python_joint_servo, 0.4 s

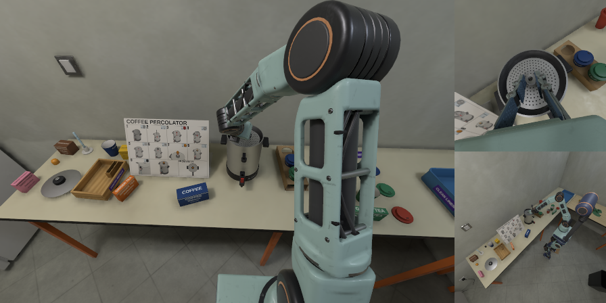R joints -2 31 22 112 -91 36 -64, 632 86 252, 65 -24 -72, -35 -94 0, 25. Torso joints 412. Base. Camera 1 138 771, 71 3 -71, 4 -100 0
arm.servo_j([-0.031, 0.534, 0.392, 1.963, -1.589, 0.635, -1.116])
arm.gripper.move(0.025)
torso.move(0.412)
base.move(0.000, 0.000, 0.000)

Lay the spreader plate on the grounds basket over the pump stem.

arm.servo_j([-0.042, 0.562, 0.378, 1.971, -1.646, 0.635, -1.054])
arm.gripper.move(0.000)
